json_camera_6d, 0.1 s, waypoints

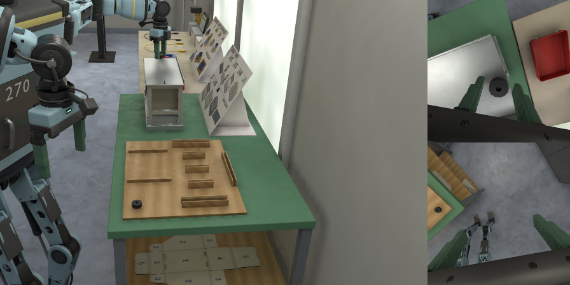R -303 31 890, -5 89 45, -31 42 -86, 110. L -241 -394 1993, -6 89 45, 40 -39 83, 47. Base. Camera 772, 5 -89 -45
{"right": {"position": [-0.303, 0.031, 0.890], "rotation": [0.950, 0.183, -0.252, -0.307, 0.416, -0.856], "gripper": 0.110}, "left": {"position": [-0.241, -0.394, 1.993], "rotation": [-0.916, -0.225, 0.333, 0.398, -0.392, 0.829], "gripper": 0.047}, "base": [0.000, 0.000, 0.000]}

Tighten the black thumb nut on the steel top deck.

{"right": {"position": [-0.303, 0.031, 0.890], "rotation": [0.950, 0.183, -0.251, -0.307, 0.415, -0.856], "gripper": 0.110}, "left": {"position": [-0.241, -0.394, 1.992], "rotation": [-0.995, -0.014, -0.096, -0.079, -0.452, 0.888], "gripper": 0.047}, "base": [0.000, 0.000, 0.000]}
